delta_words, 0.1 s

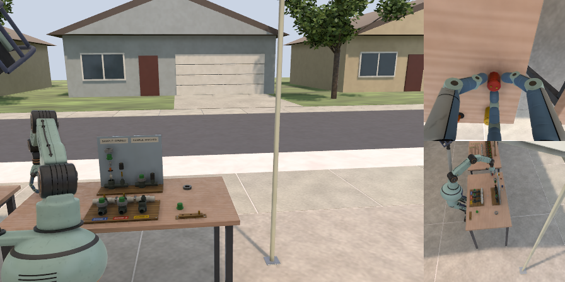R -918 655 1660, 0 100 0, -92 0 38, 31, tips 0 -23 147, 20 12 147, -21 12 147. Base. Camera 685, 0 23 97, 100 1 0

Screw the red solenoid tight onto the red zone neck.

R close 7t500505500i496498500m504498500 B500500500
